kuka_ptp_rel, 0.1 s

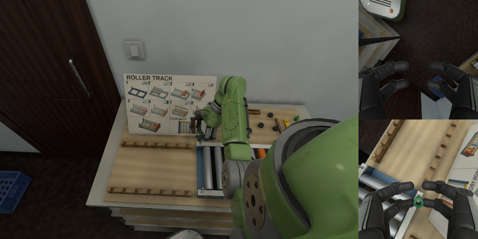R joints 30 -22 84 42 137 160 90, 432 -280 1019, 0 47 -88, 100 -1 -1, 12, tips 18 -14 130, 18 14 130, -18 14 131, -18 -14 131. L joints 45 -8 67 58 110 159 -12, 380 504 1030, 0 0 -100, -23 97 0, 32, tips 19 24 131, 18 -23 131, -18 -24 131, -18 24 130. Torso joints 813. Base. Head -26 52. Camera 97 -29 1653, 55 -27 -79, -44 -90 0

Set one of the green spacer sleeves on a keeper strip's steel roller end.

R: PTP_REL {A1 0.02, A2 -0.05, A3 -0.56, A4 0.50, A5 0.25, A6 -0.31, A7 0.20}
R: GRIP(11.9)
L: GRIP(32.5)
